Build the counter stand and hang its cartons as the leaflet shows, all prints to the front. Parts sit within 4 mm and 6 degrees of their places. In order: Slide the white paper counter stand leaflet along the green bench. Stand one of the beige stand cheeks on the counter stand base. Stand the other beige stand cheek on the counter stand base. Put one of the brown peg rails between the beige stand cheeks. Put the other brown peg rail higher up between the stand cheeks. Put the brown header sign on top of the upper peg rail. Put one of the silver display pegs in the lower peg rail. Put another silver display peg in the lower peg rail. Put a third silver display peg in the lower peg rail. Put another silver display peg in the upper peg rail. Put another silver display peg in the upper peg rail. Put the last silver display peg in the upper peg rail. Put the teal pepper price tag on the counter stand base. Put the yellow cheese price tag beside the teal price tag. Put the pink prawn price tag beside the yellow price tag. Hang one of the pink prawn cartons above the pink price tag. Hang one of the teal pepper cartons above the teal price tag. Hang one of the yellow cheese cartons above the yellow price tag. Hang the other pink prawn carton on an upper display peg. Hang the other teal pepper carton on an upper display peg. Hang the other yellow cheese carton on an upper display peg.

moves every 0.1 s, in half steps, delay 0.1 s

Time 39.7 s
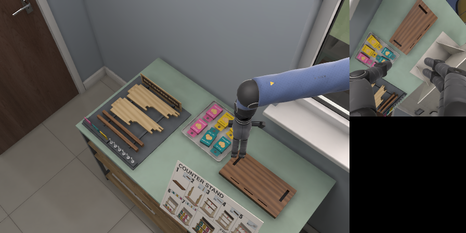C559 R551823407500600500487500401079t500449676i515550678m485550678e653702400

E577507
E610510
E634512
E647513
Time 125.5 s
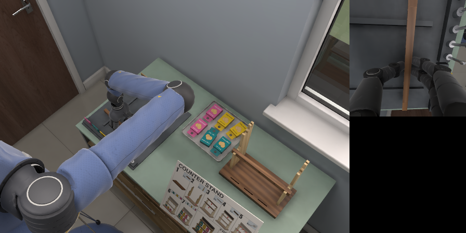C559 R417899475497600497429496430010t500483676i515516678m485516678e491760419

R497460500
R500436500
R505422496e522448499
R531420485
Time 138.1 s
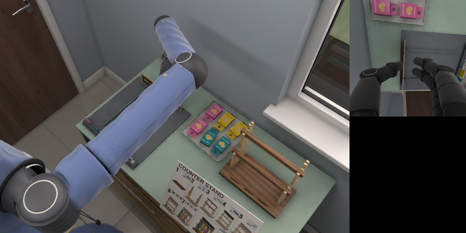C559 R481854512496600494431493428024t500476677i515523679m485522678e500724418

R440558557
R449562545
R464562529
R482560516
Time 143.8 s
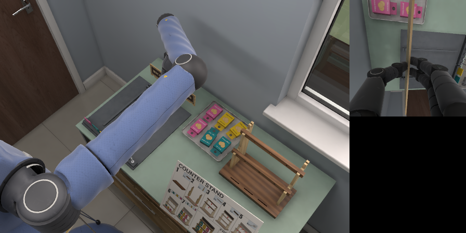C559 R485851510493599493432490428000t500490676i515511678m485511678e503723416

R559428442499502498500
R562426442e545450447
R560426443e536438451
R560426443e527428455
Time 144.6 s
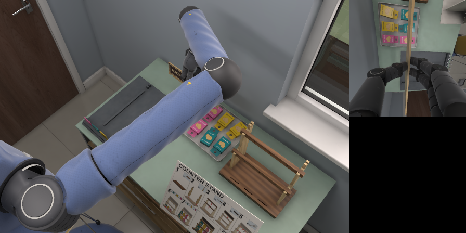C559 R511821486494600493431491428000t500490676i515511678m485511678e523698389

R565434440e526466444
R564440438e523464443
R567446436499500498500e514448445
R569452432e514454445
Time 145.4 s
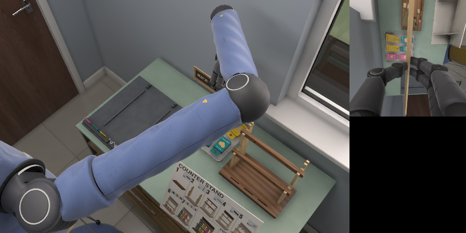C559 R540799458494600493431491428000t500490676i515511678m485511678e534681360

R575492427e521506445
R574496425e519508449
R575496427e516508448
R575498427e515510449
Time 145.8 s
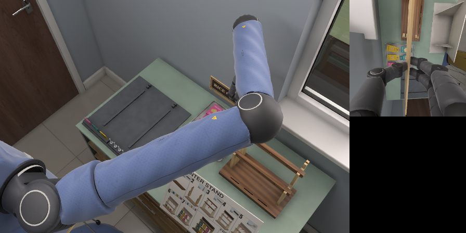C559 R557798442494600494431491428000t500490676i515511678m485511678e538681345

R575498427500500497500e514510455
R577498426
R577500426
R577502426
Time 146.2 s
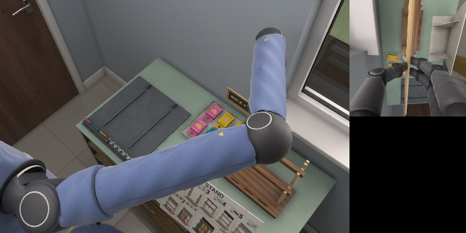C559 R573798427494600494431492428000t500490676i515511678m485511678e541682333

R574506428
R565514437
R551524447
R529532469
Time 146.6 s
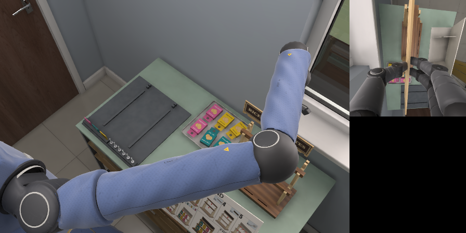C559 R589801412494600494431492428000t500490676i515511678m485511678e544686324

R509532488
R497518500
hold
hold
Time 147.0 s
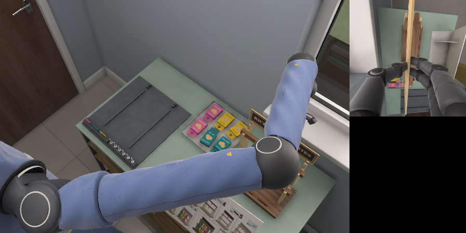C559 R594807408494600493431491428000t500490676i515511678m485511678e545689323

hold
hold
hold
hold
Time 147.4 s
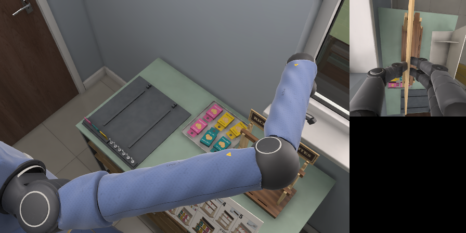C559 R594807407495600494431492428000t500490676i515511678m485511678e545689322

R494496502
hold
hold
hold
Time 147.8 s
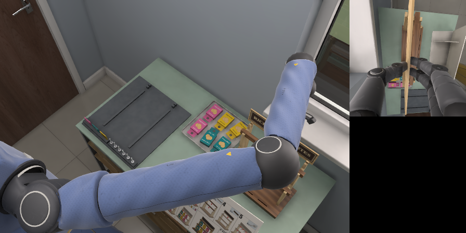C559 R594807408495600493431492428000t500490676i515511678m485511678e545689323

R496496498
R496500498502500499500
R493504498
R493508498
R496508498
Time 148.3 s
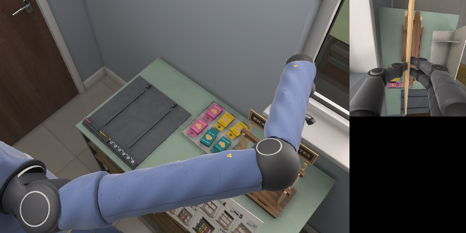C559 R593808408495600494431492428000t500490676i515511678m485511678e545690322

R496508498
R496508498
R496508498
R496506498
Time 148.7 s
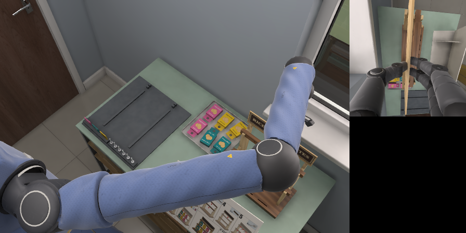C559 R593811408495600494431492428000t500490676i515511678m485511678e545691322

R497506500
R496506501
R494508499
R496508498
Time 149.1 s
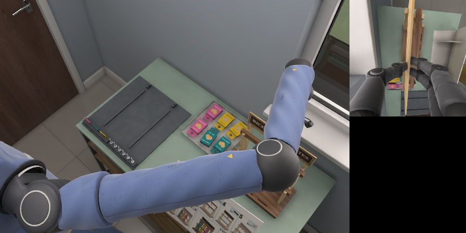C559 R593813408495600494431492428000t500490676i515511678m485511678e545692322

R496508498
R497508500
R497508500
R496506498
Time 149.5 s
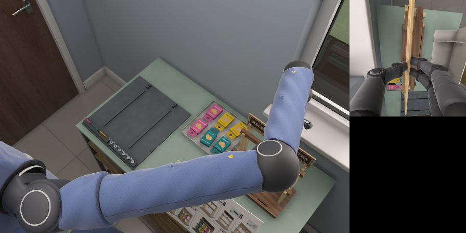C559 R593816408495600494431492428000t500490676i515511678m485511678e546693322

R496506498
R496506498
hold
R496500498
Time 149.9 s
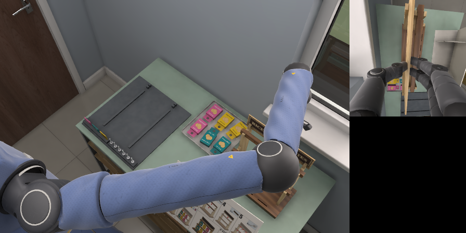C559 R593818408495600494431492428000t500490676i515511678m485511677e546695323

hold
hold
R497496500
hold
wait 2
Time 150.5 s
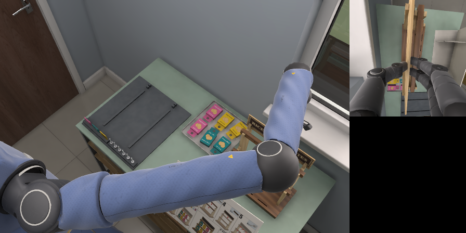C559 R593818408495600494431492428000t500490676i515511678m485511677e546695323

Rt500515492i500486494m500487494
R496498498t500507497i500494498m500494498
R496500498t500499500i500501500m500501500
Rt500499500i500502500m500502500
Rt500498500i500503500m500503500
Rt500497500i500504500m500504500
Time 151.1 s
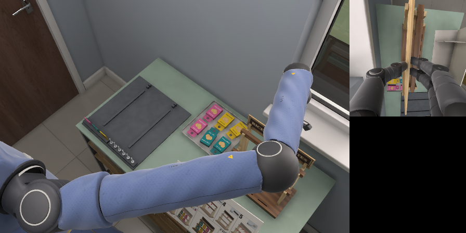C559 R593818408495600494431492428002t500488676i515513678m485513678e546695323

Rt500493500i500506500m500506500
Rm500504500
hold
Rt500498500i500501500
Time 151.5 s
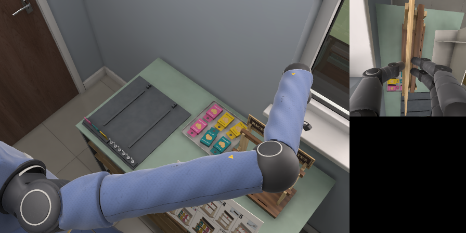C559 R593818408495600494431492428014t500482676i515518678m485518678e546695323

hold
hold
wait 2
R496476501t500498500i500501500m500502500
R493454500500502500500
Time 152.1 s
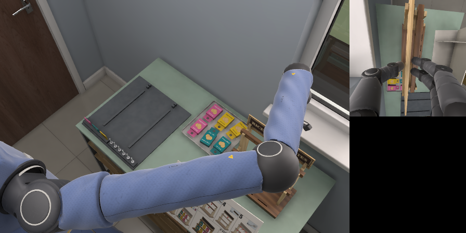C559 R593818408495600494431492428016t500480676i515519678m485518678e546695323

R476440501502512503500i500501500
R454440499506522505500
R429448498509532508500
R410460497511542512500e504512432
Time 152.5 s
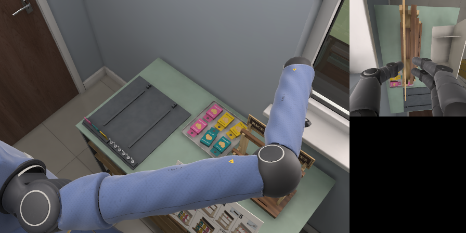C559 R589808408493600497425493434019t500478676i515520678m485520678e546692317

R403468497512546516500e504520425
R402468498515546516500e502526419
R400470499515546516500
R399470498512546516500
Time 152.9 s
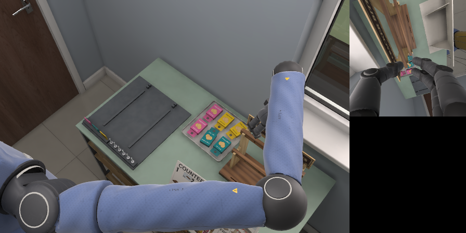C559 R570801408486599510409491459019t500478676i515520678m485520678e546695299

R399472498511546519500
R397474499513546520500
R396480497511546522500
R394482499511544524500e489536431
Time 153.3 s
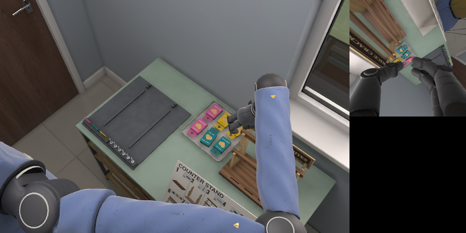C559 R550795409481595524402483490019t500478676i515520678m485520678e545702282

R394486499510544527500e486532434
R396490500510542527500
R394494499509542528500
R394496499508540531500
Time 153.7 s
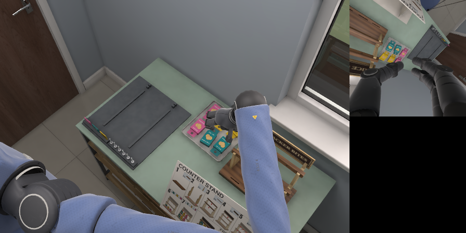C559 R528793409476589538408467520019t500478676i515520678m485520678e542709269

R396502497509540533500
R397506499509540533500
R402514498506538535500
R406522497505536536500
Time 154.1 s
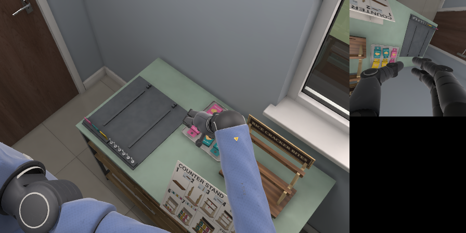C559 R507793410471581551426447542019t500478676i515520678m485520678e539717258

R413536500504534539500
R417548499504532542500
R424560499502528543500
R433568497502526543500
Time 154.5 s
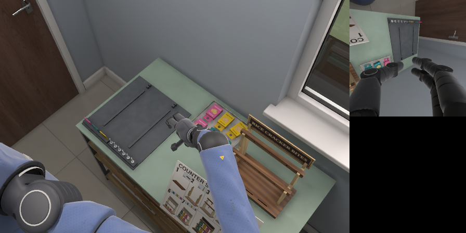C559 R489800410465571561456430556019t500478676i515520678m485520678e537723252

R440580497501524544500e500516493
R445586496500522547500e506512508
R448590496500522547500e512512526
R450594497500520547500e516520545
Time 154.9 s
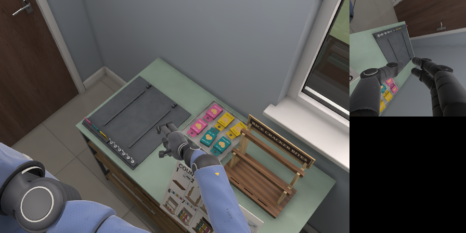C559 R477815411455558568490421561019t500478676i515520678m485520678e537725253

R452590496499520546500
R454586495499518543500
R455578496499518538500e524532572
R458574497499516536500e521540579
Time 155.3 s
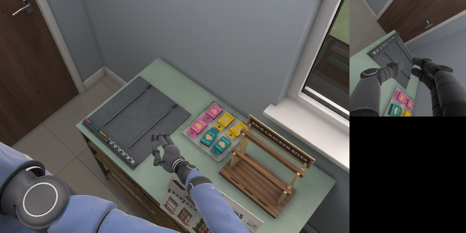C559 R467834411448543574524425561019t500478676i515520678m485520678e542730265

R460572497499516536500e517552577
R459570495501516534500e511566572
R460568497499516533500e504576569
R460566497499516533500e498584564
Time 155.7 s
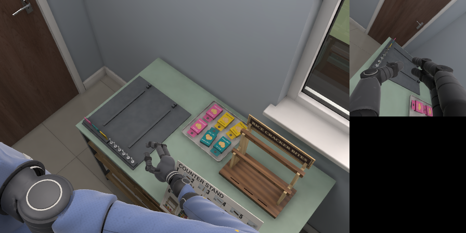C559 R459849411447530580549435557019t500478676i515520678m485520678e545740282

R460568497499516533500e490596560
R458568497499516533500e483602555
R458570497498516534500e475608551
R456570498499516536500e468614544
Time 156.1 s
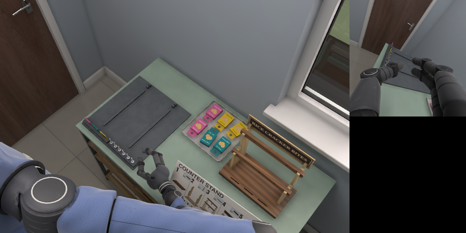C559 R452862411450518585569450552019t500478676i515520678m485520678e544759295

R456572498499516536500e459618535
R456574498499518536500e451622529
R454576499499518536500e442624523
R456578505498516531500e437618519
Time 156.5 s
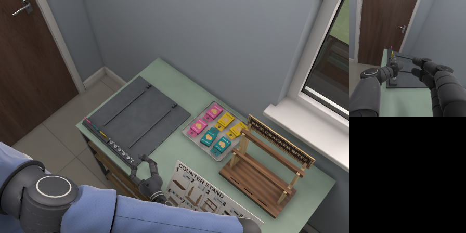C559 R444877411456507590585471544019t500478676i515520678m485520678e536782304

R462576516498512524500e437606502
R471568521498508514500e444586484
R480554520e458560484
R490532513500502500500
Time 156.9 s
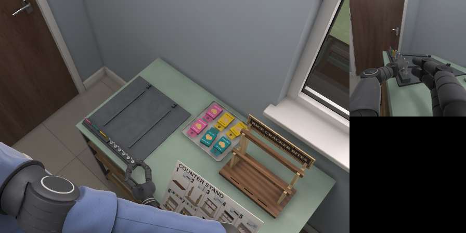C559 R437893414463500593592487537019t500478676i515520678m485520678e524804305

R493514508
hold
hold
hold
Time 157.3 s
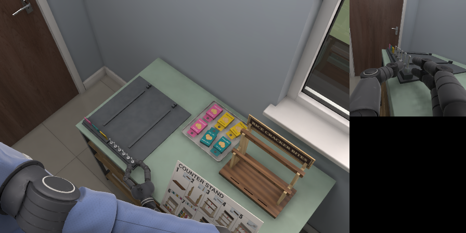C559 R436898416464500593592487536019t500478676i515520678m485520678e521809305

hold
R496498511
R492500523500502500500
R489500528
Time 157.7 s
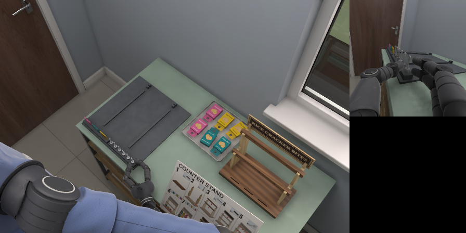C559 R435898418464500593592487536019t500478676i515520678m485520678e521809306

R491500524497502500500
R494498515
hold
R497498500
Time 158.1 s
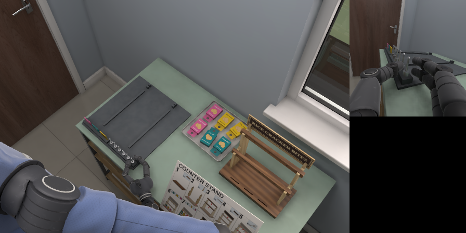C559 R434898422465501594593488535019t500478676i515520678m485520678e520810308

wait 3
Rt500504500i500495500m500496500
hold
Rt500504500i500495500m500496500
Rt500504500i500494499m500496500
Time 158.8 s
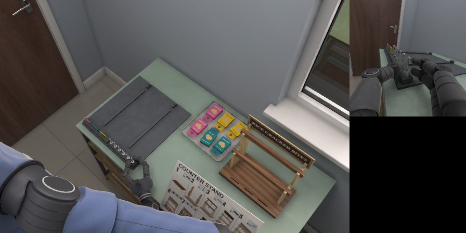C559 R434898422465501594593488535013t500481676i515517678m485518678e520810308

Rt500504500i500495500m500496500
Rt500504500i500495500m500496500
Rt500499500i500499500m500499500
Rt500502499i500498499m500498499
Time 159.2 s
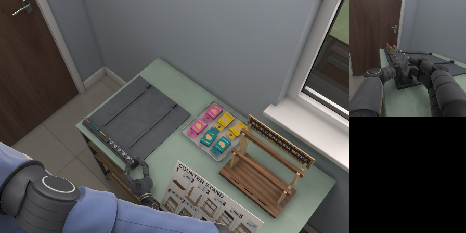C559 R434898422465501594593488535006t500484677i515512679m485514678e520810308

Rt500506497i500496498m500496498
Rt500508497i500495498m500495498
hold
Ri500495498m500495498
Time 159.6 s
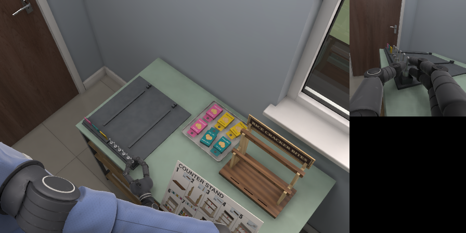C559 R434898422465501594593488535005t500485676i515511678m485513678e520810308

hold
hold
R497482500
R497464500e516480498
R500448500e524468495
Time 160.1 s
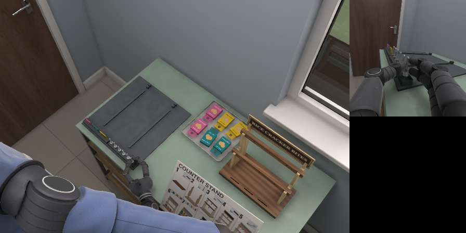C559 R434896422465501594593488535004t500485676i515511678m485513678e520810308

R502434499502498499500e530458490
R512416496501496492500e545432479
R525402494498494484500e557406473
R543400491498492474500e566380461
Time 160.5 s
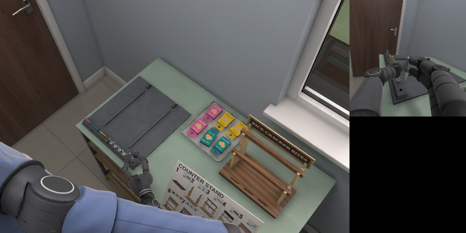C559 R436881422464503593592484536004t500485676i515511678m485513678e527800306

R553402488499488468500e563368451
R559406486497486465500e555362440
R559406486497486465500e545362429
R560406488497486462500e532366419
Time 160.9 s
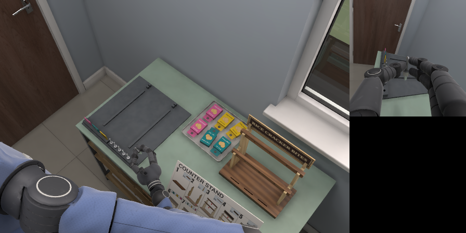C559 R447862419459514590583465543004t500485676i515511678m485513678e539774296

R560408488497486462500
R562410486495486464500e501392390
R564412485497484465500e490404386
R568418484497484465500
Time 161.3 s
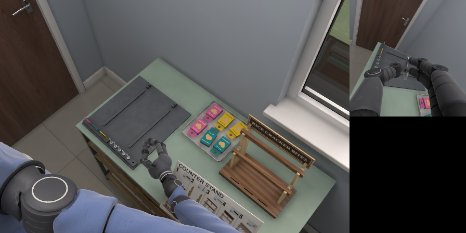C559 R460843416457528586567447551004t500485676i515510678m485513678e543750277

R570424488495484464500
R575434487495482464500
R578442484497482465500
R585452484497480465500
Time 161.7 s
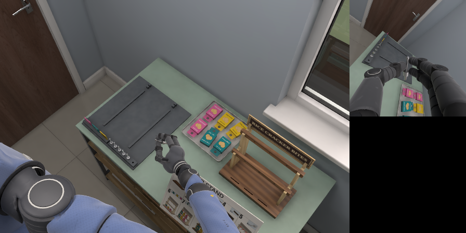C559 R475829412456541580545433559004t500485676i515511678m485513678e538734257

R591462482497480465500
R596476481496478468500
R600490481495478469500
R600504481496476471500
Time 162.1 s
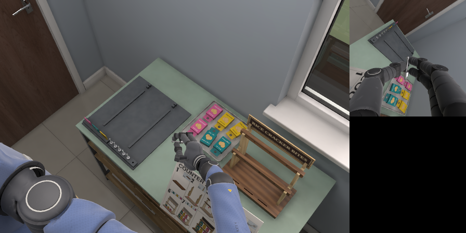C559 R494823408456553573520427565004t500485676i515510678m485514678e534729247

R600514481496474471500
R596526481496474471500
R591536482496474471500
R589544482496472471500
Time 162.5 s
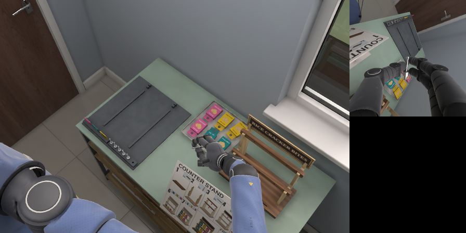C559 R515827403456564563492427568004t500485676i515510678m485513678e534728248

R584550482495472474500e522498546
R582558484495472474500
R582562486495472474500
R580568483494470475500
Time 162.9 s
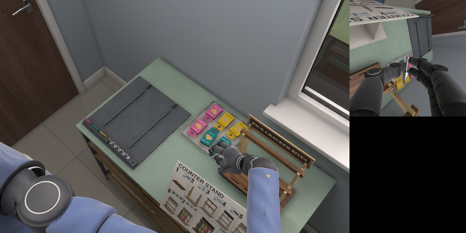C559 R533839398457573553465433565004t500485676i515510678m485513678e538728256

R578568484494470475500
R572568486494472475500
R566568491496476478500e521508569
R550562497497484482500e519508563
